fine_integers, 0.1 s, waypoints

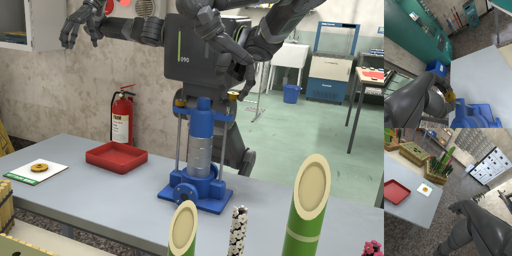R 292 -340 323, 0 0 -100, 100 0 0, 96, tips 15 -12 123, 21 106 124, 4 106 125, -13 107 122, -28 104 102. L 449 312 286, 0 0 -100, 54 -84 0, 18, tips 17 -30 124, 23 -65 126, 5 -62 124, -10 -43 56, -22 -42 51. Base. Camera 1181 615 455, -83 -46 -31, -50 86 7
29199,-34038,32284,-22201,-22215,-11,9600,1494,-1205,12306,2111,10565,12424,395,10632,12532,-1255,10668,12163,-2815,10435,10223,44915,31221,28576,30091,8876,24,1809,1675,-3017,12390,2342,-6490,12569,520,-6163,12422,-1025,-4298,5563,-2200,-4207,5086,0,0,0

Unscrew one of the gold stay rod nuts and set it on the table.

29152,-34046,32275,-22220,-22202,28,9600,1492,-1200,12307,2112,10562,12425,393,10631,12533,-1256,10666,12164,-2816,10434,10224,43122,33323,29426,30700,6906,57,340,1849,-4615,11890,2157,-5148,12148,620,-5871,12323,-1055,-4237,5586,-2161,-4208,5100,-71,40,3
